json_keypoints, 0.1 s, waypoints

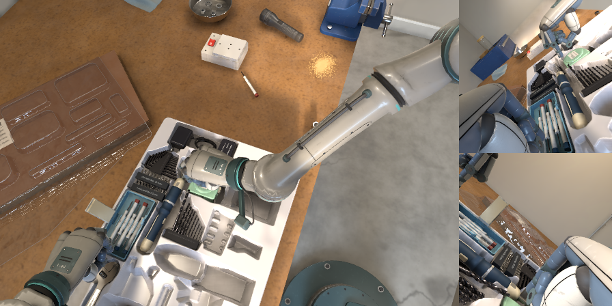R 655 6 104, 40 7 -91, 90 18 41, 0, tips 22 46 80, 18 50 119, 6 37 88, -9 32 78, -20 32 72. L 702 222 121, 7 -16 -99, -35 92 -17, 0, tips 22 -45 80, 18 -50 119, 6 -36 86, -9 -32 78, -20 -32 71. Camera 440 162 738, 25 -36 -90, -84 -54 -2
{"right": {"points": [606.4, -2.2, 213.4, 645.7, 4.4, 99.7, 663.6, 8.0, 107.9], "thumb": [21.9, 46.0, 80.3], "index": [17.6, 50.4, 119.4], "middle": [5.9, 37.2, 88.1], "ring": [-8.6, 31.6, 78.4], "little": [-19.7, 32.3, 72.5]}, "left": {"points": [693.5, 241.0, 239.4, 698.1, 231.2, 119.5, 705.1, 212.8, 122.9], "thumb": [21.6, -45.1, 79.8], "index": [17.7, -49.7, 119.1], "middle": [6.2, -36.4, 86.4], "ring": [-9.1, -31.6, 78.1], "little": [-19.7, -31.8, 71.2]}}

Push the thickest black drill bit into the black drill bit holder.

{"right": {"points": [601.6, 5.8, 197.4, 640.6, 12.8, 83.7, 658.5, 16.4, 91.8], "thumb": [20.7, 44.9, 80.1], "index": [17.5, 49.0, 119.5], "middle": [6.1, 36.7, 86.9], "ring": [-8.4, 31.6, 77.9], "little": [-19.8, 32.3, 70.5]}, "left": {"points": [693.0, 241.6, 239.0, 697.6, 231.3, 119.1, 704.7, 212.9, 122.6], "thumb": [21.1, -45.2, 79.5], "index": [17.7, -50.0, 119.6], "middle": [6.1, -36.4, 87.3], "ring": [-9.1, -31.6, 77.9], "little": [-19.6, -31.8, 71.5]}}
